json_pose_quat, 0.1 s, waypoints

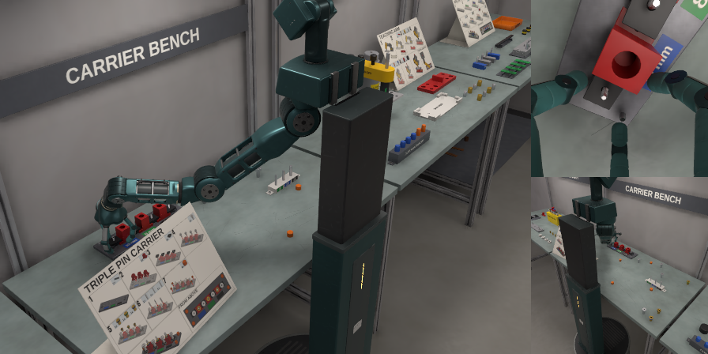R 498 411 36, 2 -2 -100, -100 1 -2, 66, tips 0 -43 152, 34 20 152, -36 21 153. Base. Camera -856 1192 1174, 57 -64 -52, -75 -66 -1
{"arm": {"position": [0.498, 0.411, 0.036], "rotation": [0.002, -0.704, 0.710, -0.015], "gripper": 0.066, "thumb": [0.000, -0.043, 0.152], "index": [0.034, 0.020, 0.152], "middle": [-0.036, 0.021, 0.153]}, "base": [0.000, 0.000, 0.000]}

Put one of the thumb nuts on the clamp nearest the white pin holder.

{"arm": {"position": [0.498, 0.411, 0.042], "rotation": [0.001, -0.704, 0.710, -0.014], "gripper": 0.061, "thumb": [0.000, -0.038, 0.152], "index": [0.032, 0.018, 0.152], "middle": [-0.033, 0.018, 0.152]}, "base": [0.000, 0.000, -0.001]}
